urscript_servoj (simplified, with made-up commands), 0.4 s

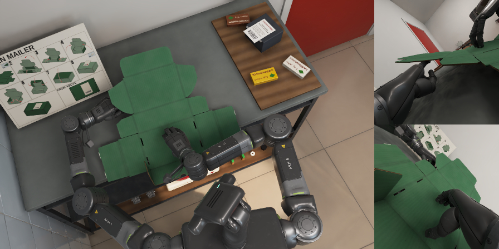R joints 100 4 -91 113 33 -88 84, 464 134 884, 34 6 -94, 86 39 33, 81, tips 15 -1 124, 21 94 126, 5 94 125, -12 95 122, -27 95 107. L joints 75 45 -48 45 141 -76 -85, 649 305 881, 26 -64 -73, -27 67 -69, 0, tips 27 -84 87, 27 -143 98, 5 -40 64, -10 -38 59, -21 -38 55. Torso joints 169. Base. Camera -51 112 2191, 41 -3 -91, -17 -98 -4
right: servoj([1.7540, 0.0744, -1.5838, 1.9687, 0.5746, -1.5432, 1.4709])
right: rq_move(41)
right: set_thumb([0.015, -0.001, 0.124])
right: set_index([0.021, 0.094, 0.126])
right: set_middle([0.005, 0.094, 0.125])
right: set_ring([-0.012, 0.095, 0.122])
right: set_little([-0.027, 0.095, 0.107])
left: servoj([1.3089, 0.7907, -0.8376, 0.7855, 2.4533, -1.3302, -1.4768])
left: rq_move(255)
left: set_thumb([0.027, -0.084, 0.087])
left: set_index([0.027, -0.143, 0.098])
left: set_middle([0.005, -0.040, 0.064])
left: set_ring([-0.010, -0.038, 0.059])
left: set_little([-0.021, -0.038, 0.055])
set_torso([0.169])
set_base([0.000, 0.000, 0.0000])

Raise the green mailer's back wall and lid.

right: servoj([1.7504, 0.0710, -1.4897, 1.7825, 0.9055, -1.4676, 1.2986])
right: rq_move(50)
right: set_thumb([0.015, 0.002, 0.124])
right: set_index([0.021, 0.094, 0.125])
right: set_middle([0.003, 0.093, 0.126])
right: set_little([-0.028, 0.096, 0.106])
left: servoj([1.3071, 0.8073, -0.8323, 0.8182, 2.4585, -1.3335, -1.4662])
left: set_index([0.026, -0.146, 0.093])
left: set_middle([0.005, -0.040, 0.063])
left: set_little([-0.021, -0.037, 0.055])
set_base([0.000, 0.000, -0.0001])
